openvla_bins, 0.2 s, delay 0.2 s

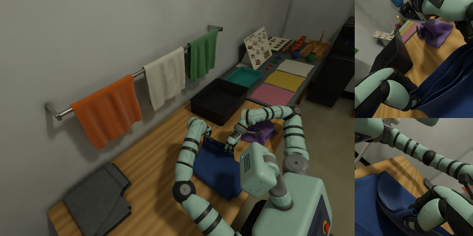R 267 172 911, -10 82 57, -79 28 -55, 3, tips 11 26 104, 18 40 105, 4 43 107. L 166 114 986, 8 74 67, -54 60 -59, 0, tips 9 -36 103, 17 -45 105, 4 -49 104. Base. Camera 1644, -9 -73 -68

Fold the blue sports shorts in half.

132 130 135 128 127 128 0 128 128 128 128 128 128 128 128 128 132 130 135 128 128 128 0 128 128 128 128 128 128 128 128 128 128 128 128
